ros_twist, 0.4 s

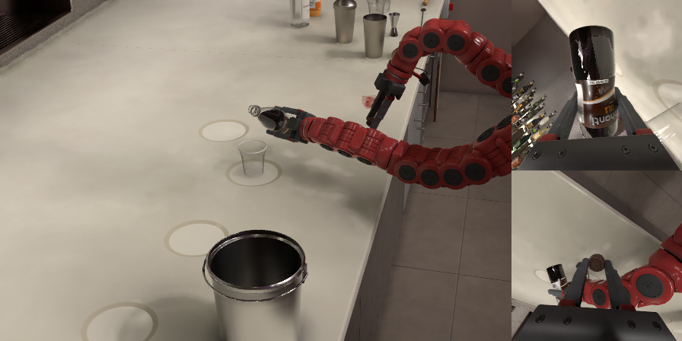R 572 354 149, 26 30 -92, -92 36 -15, 30. L 804 527 102, 96 22 -16, -25 53 -81, 59. Camera -904 1439 1028, 78 -39 -49, -47 -88 -5

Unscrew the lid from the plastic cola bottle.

right_twist: {linear: {x: 0.033, y: -0.042, z: -0.135}, angular: {x: 0.13, y: 0.18, z: -0.59}}
right_gripper: {position: 0.000}
left_twist: {linear: {x: 0.005, y: 0.000, z: 0.000}, angular: {x: -0.02, y: 0.00, z: 0.00}}
left_gripper: {position: 0.054}
